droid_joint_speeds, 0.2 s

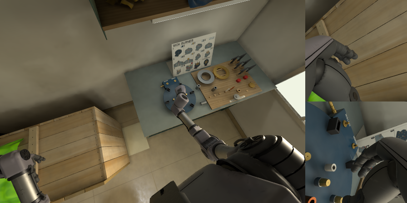R joints -6 9 81 -41 -47 21, 421 -449 107, -10 -60 -80, 99 -16 0, 43, tips 15 18 124, 23 76 125, 5 75 126, -11 40 66, -27 38 59. L joints 12 37 99 23 -105 0, 410 524 292, -54 21 -81, -84 -13 52, 96, tips 15 12 123, 26 -105 124, 5 -106 125, -16 -106 122, -40 -102 103. Torso joints 786. Base. Camera 208 -29 943, 31 -19 -93, -53 -85 0

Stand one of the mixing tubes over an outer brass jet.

[-0.16, 0.10, 0.11, 0.15, 0.36, -0.36, 0.55, 0.000, 0.000, 0.000, 0.000, 0.000, 0.000, 0.000, 0.000, 0.000, 0.000, 0.000, 0.000, 0.000, 0.000, 0.000, 0.00, 0.00, 0.00, 0.00, 0.00, 0.00, 0.00, 0.000, 0.000, 0.000, 0.000, 0.000, 0.000, 0.000, 0.000, 0.000, 0.000, 0.000, 0.000, 0.000, 0.000, 0.000, 0.000, 0.000, 0.000, 0.00]
